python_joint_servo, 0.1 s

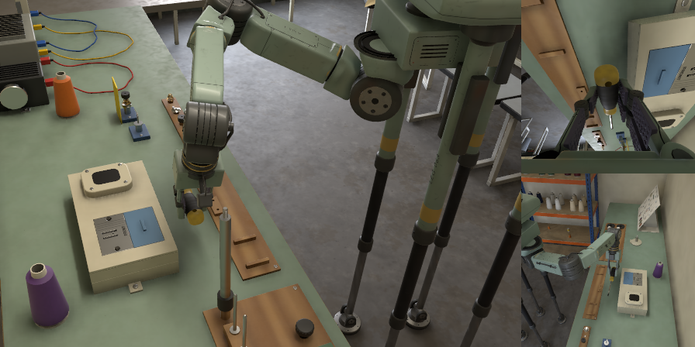R joints 24 112 -91 109 -78 99 -11, 643 175 897, 11 -30 -95, 99 10 8, 33. Torso joints 617. Base. Camera 668 1017 1626, -15 -78 -61, -99 16 4
arm.servo_j([0.417, 1.947, -1.586, 1.911, -1.358, 1.730, -0.190])
arm.gripper.move(0.033)
torso.move(0.617)
base.move(0.000, 0.000, 0.000)

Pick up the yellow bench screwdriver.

arm.servo_j([0.496, 1.974, -1.462, 1.964, -1.388, 1.712, 0.081])
arm.gripper.move(0.022)
